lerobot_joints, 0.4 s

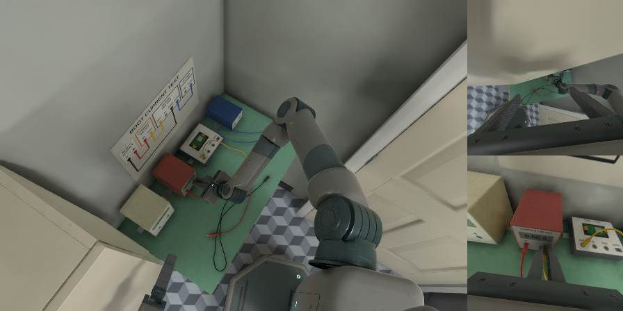R joints 31 61 -87 109 -10 -62 -70, 502 -436 50, 64 -24 -73, -34 -94 0, 11. L joints 118 30 -118 132 -93 25 -88, 452 -46 480, 7 -65 -76, -22 -75 62, 128. Torso joints 910. Base. Camera 301 -71 1311, 6 -38 -92, -98 -22 3
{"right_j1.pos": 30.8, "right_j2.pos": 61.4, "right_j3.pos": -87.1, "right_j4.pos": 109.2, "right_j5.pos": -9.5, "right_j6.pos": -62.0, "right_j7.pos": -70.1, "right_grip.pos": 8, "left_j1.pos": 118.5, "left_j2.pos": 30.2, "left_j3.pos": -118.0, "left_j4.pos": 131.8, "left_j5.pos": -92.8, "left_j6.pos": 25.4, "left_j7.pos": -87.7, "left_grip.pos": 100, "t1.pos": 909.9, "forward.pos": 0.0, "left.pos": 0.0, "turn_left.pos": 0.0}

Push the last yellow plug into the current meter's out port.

{"right_j1.pos": 32.1, "right_j2.pos": 60.7, "right_j3.pos": -86.5, "right_j4.pos": 106.6, "right_j5.pos": -8.2, "right_j6.pos": -59.9, "right_j7.pos": -71.3, "right_grip.pos": 0, "left_j1.pos": 118.2, "left_j2.pos": 30.0, "left_j3.pos": -118.0, "left_j4.pos": 131.0, "left_j5.pos": -91.6, "left_j6.pos": 25.3, "left_j7.pos": -89.1, "left_grip.pos": 100, "t1.pos": 909.7, "forward.pos": -0.6, "left.pos": 0.2, "turn_left.pos": 0.0}
